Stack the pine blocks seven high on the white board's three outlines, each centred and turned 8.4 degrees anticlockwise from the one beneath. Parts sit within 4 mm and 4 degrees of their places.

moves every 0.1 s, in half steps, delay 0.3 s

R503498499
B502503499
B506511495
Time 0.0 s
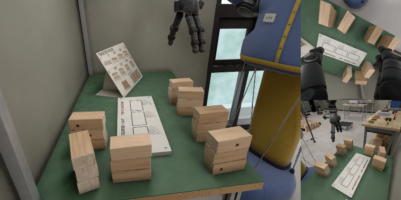C525 R533530447500600499547500412152t500408677i515590678m485590678e530413553

B512522490
R504498493 B519533485
B524542481
B528549478
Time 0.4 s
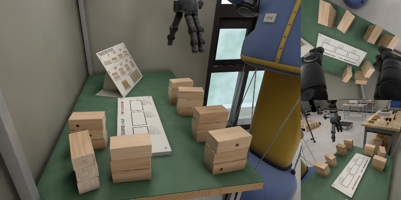C525 R532530446500600499546499411152t500408677i515590678m485590678e531413551

B531554476
B533556475
B533556475
B530552477
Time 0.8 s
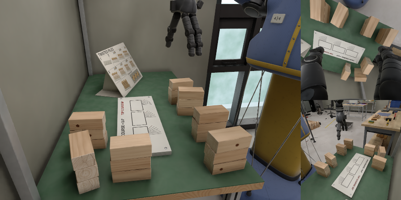C525 R528530433500600499541500409152t500408677i515590678m485590678e532413540

B527548479
B523540483
B518531487
B512521491
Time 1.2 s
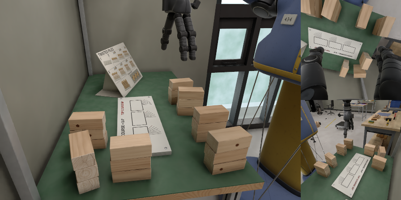C525 R520530419500600500534500406152t500408677i515590678m485590678e532413526

hold
hold
hold
hold
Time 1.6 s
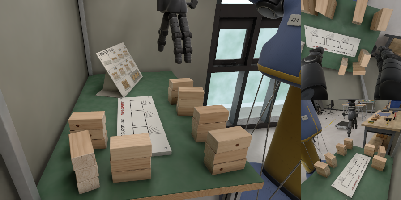C525 R517530411500600500531500405152t500408677i515590678m485590678e532413517

hold
hold
hold
hold
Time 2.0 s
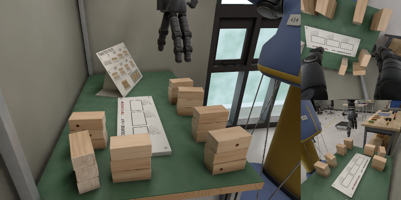C525 R517530412500600499531499405152t500408677i515590678m485590678e532413517

R486506498500502500500t500504500i500496500m500496500
R466518494500504500500t500512500i500488500m500488500
R444532491502506501500t500511500i500489500m500489500
R430538489502508501500t500510499i500490499m500490499e480530475
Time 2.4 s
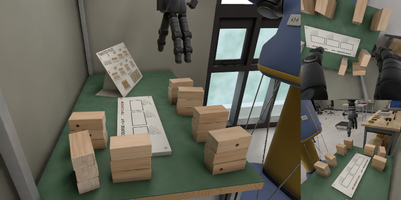C525 R516530412500600499531499405152t500408677i515590678m485590678e532413516

R418544489500508500500t500507499i500490499m500490499e477536472
R411548489499508502500t500506500i500489500m500489500e475542471
R409550491499510502500t500506500i500488500m500488500e475544467
R409550489499510502500t500507500i500488500m500488500
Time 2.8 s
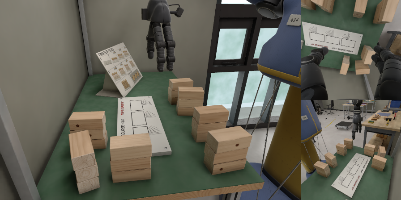C525 R505536410500600500527500404133t500421677i515577678m485577678e529418512

R407548488499510502500t500508500i500489500m500489500
R409548489499510504500t500508500i500495500m500495500
R409550489499510504500t500508500i500497500m500497500e481548452
R407550488501510504500i500499500m500499500
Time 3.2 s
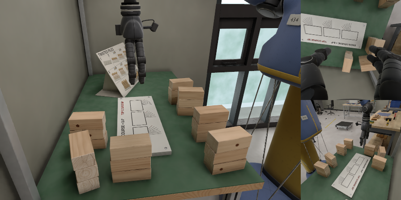C525 R483548408501600500520500402107t500431677i515560678m485560678e524426505

R407548488501510504500t500502500i500494500m500494500
R411548489499510502500t500501500i500499500m500499500
R419546492499508502500t500504500i500497500m500497500
R432542489499506504500i500502500m500502500
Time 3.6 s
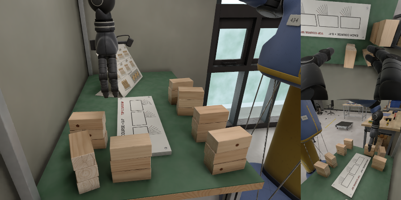C525 R465558406501600500514500401095t500439677i515556678m485556678e520436495

R452538493499506504500e485564466
R471534497e486560479
R485528500
R494518498
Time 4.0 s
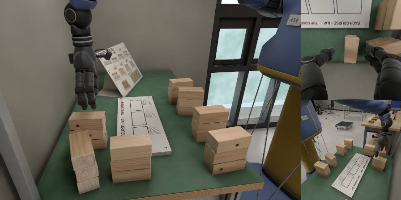C525 R448568404502600500508500400089t500442677i515554678m485554678e517448484

R499508497501502503500
hold
hold
hold
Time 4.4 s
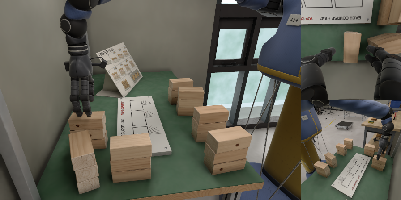C525 R443575404501600500506500400089t500443677i515555678m485555678e515456482

hold
hold
R505494497
hold
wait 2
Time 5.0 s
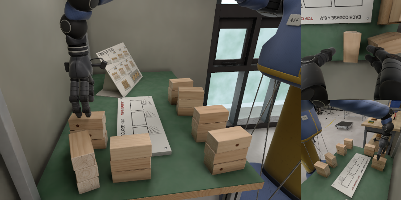C525 R443575403500600500505500400089t500443677i515555678m485555678e515456481

R503510499t500505500i500495500m500495500
R501524498
R501534498t500505500i500495500m500495500
R503538499t500505500i500495500m500495500
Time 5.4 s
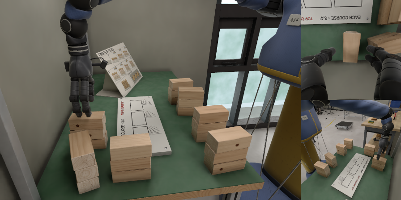C525 R443575403500600500505500400089t500443677i515555678m485555678e516456481

R504538499t500505500i500495500m500495500
R503532499t500505500i500495500m500495500
R503520499t500505500i500495500m500495500
R504514499t500505500i500495500m500495500
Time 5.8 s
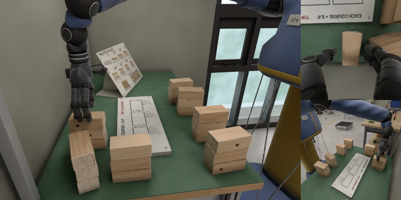C525 R443582403500600500505500400078t500449677i515550678m485550678e515461480

R504506499t500505500i500495500m500495500
R503502499t500505500i500495500m500495500
Rt500505500i500495500m500495500
Rt500505500i500495500m500495500
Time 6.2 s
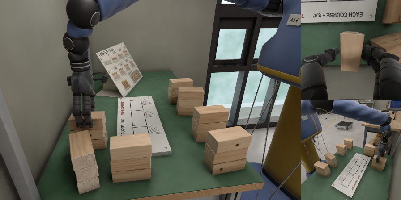C525 R443588403500600500505500400065t500456677i515544678m485544678e514464480

Rt500502500i500498500m500498500
Rt500508498i500495499m500495499
R504494501500498500500t500513497i500491498m500491498
R506480500500496500500t500514497i500489498m500489498
R510464501499492502500t500515497i500488498m500488498e504478501
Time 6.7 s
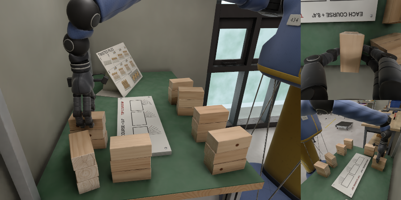C525 R443588403500600500505500400057t500460677i515539678m485539678e514465480

R520460502499484502500e505468510
R530466505500474500500e504474516
R537478507499466497500e497494524
R542490507501462498500e496502526
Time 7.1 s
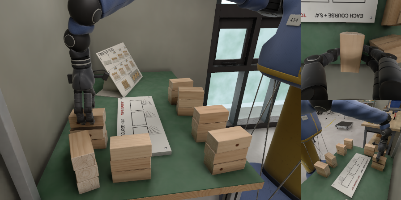C525 R444584403499600500510500400055t500461677i515539678m485539678e514462481

R542496507500462500500
R542496505500462500500
R544494507500460500500
R544496507501460498500
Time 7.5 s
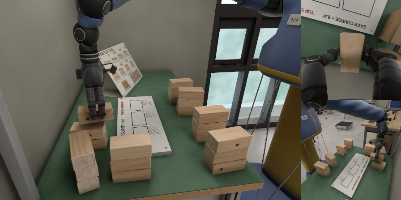C525 R452581405500600500534500406055t500461677i515539678m485539678e514457488

R541496509501462498500
R542498507501462498500e500498515
R544498507500460500500e497508524
R544498507500460500500
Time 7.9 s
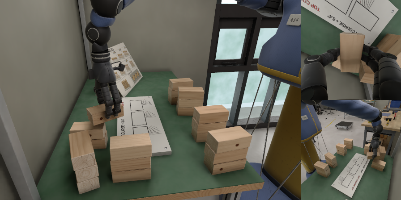C525 R460581406500600500560500420055t500461677i515539678m485539678e515453493

R544498507501462498500
R542500507501462498500
R542506507500460500500
R542512507498460499500
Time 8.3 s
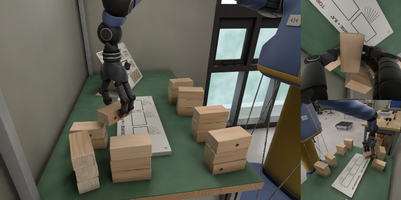C525 R469581408500600500581500441055t500461677i515539678m485539678e515451498

R544520507499462497500
R543524509501462498500e495516509
R544524507500462500500e491528514
R542524507500462500500e492524512
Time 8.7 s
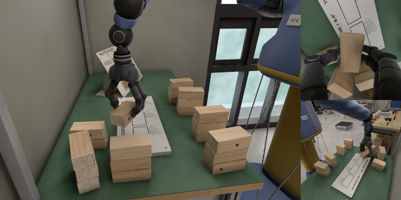C525 R476583409500600499593500463055t500461677i515539678m485539678e516449501

R539524508500464500500
R536526505500468500500
R530530503500474500500
R524530503501480498500
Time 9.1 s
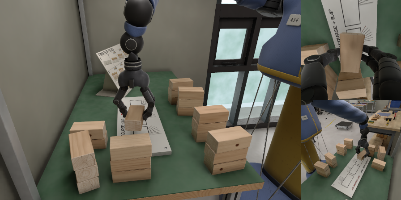C525 R485589411500600500600500491055t500461677i515539678m485539678e515452503

R514526502500488500500
R508518500498494499500e493530508
R506508500e494526505
R504500501500498500500e497516503
